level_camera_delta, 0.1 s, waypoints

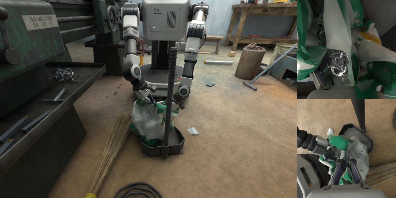R 31 441 657, 50 86 -3, -60 32 -73, 1. L 82 570 741, -58 81 -7, 25 10 -96, 96. Camera 733, 0 52 86, 100 0 0

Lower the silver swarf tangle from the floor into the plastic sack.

R500500500501499500499 L522472502500500500501
